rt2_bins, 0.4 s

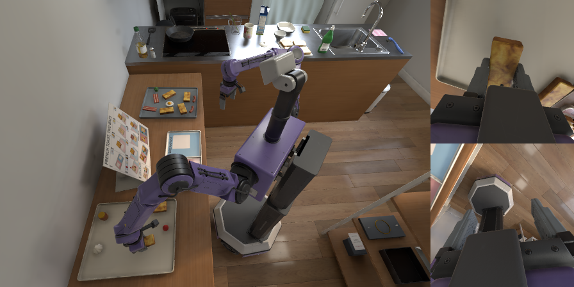R 378 -190 278, 0 0 -100, 0 -100 0, 94. L 301 586 69, 0 0 -100, 84 -55 0, 42. Base. Camera -46 565 1044, 33 -50 -80, -82 -57 2

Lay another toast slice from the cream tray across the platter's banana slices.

0 128 128 128 128 128 128 0 152 66 134 128 129 186 146 128 128 128
